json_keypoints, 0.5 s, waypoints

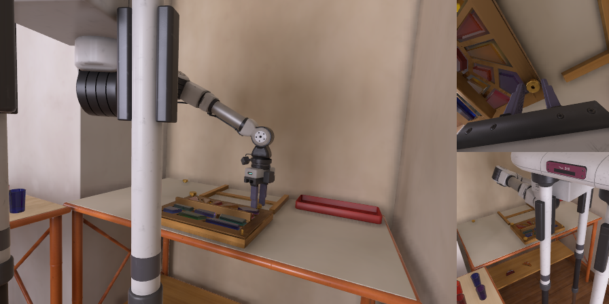R 569 -323 50, 0 0 -100, 84 -54 0, 34. Base. Camera -271 -353 297, 98 16 -10, 17 -98 6
{"arm": {"points": [568.9, -323.4, 169.9, 545.7, -308.8, 49.9, 591.4, -338.0, 49.8]}, "base": [0.0, 0.0, 0.000]}

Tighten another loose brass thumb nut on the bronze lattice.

{"arm": {"points": [569.0, -322.9, 169.7, 561.5, -315.9, 49.7, 576.0, -330.0, 49.7]}, "base": [0.0, 0.1, 0.000]}
